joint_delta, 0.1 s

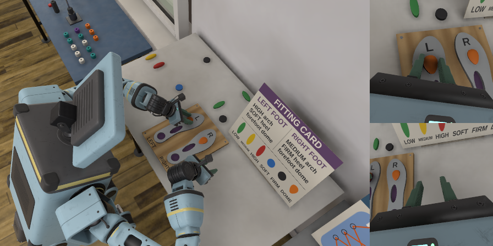R joints 128 69 -92 134 -123 70 64, 516 -270 111, 68 8 -73, 12 -99 0, 39. L joints 95 19 -66 104 -144 84 50, 592 6 41, 62 -24 -75, -38 -93 -1, 32. Torso joints 363. Base. Camera 198 -644 1237, 26 46 -85, 85 -53 -3

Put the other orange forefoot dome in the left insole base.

L498502500500499498499491 B500500500
